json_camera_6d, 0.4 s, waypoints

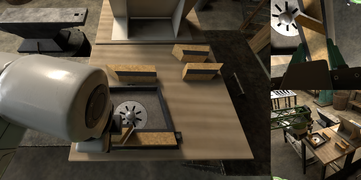R -73 113 329, -1 47 88, 0 88 -47, 48. Base. Head 6 62. Camera 1323, 0 -47 -88
{"arm": {"position": [-0.073, 0.113, 0.329], "rotation": [1.000, 0.008, 0.005, -0.004, 0.883, -0.469], "gripper": 0.048}, "base": [0.000, 0.000, 0.000], "head": [0.106, 1.084]}

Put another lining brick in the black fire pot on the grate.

{"arm": {"position": [-0.073, 0.126, 0.352], "rotation": [1.000, 0.007, 0.006, -0.004, 0.883, -0.469], "gripper": 0.038}, "base": [0.000, 0.000, 0.000], "head": [0.106, 1.082]}
